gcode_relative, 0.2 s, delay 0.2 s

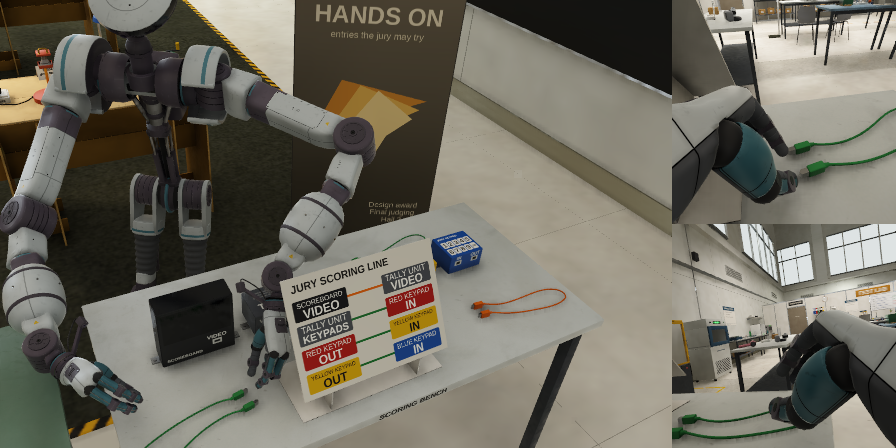R 862 208 104, 1 86 -51, 76 33 56, 31, tips 21 32 153, 30 83 155, 6 84 154. L 716 467 49, 35 -35 -87, -78 -63 -6, 11, tips 21 -36 153, 23 -81 155, 9 -54 93. Base. Camera 1728 682 1268, -81 -3 -58, -9 99 6

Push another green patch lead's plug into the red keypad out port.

T1 G91 G1 X0.0 Y0.0 Z0.0 A0.0 B0.0 C0.0 S31.0
T2 G91 G1 X7.4 Y-9.7 Z-8.7 A-0.5 B-0.1 C1.6 S11.0
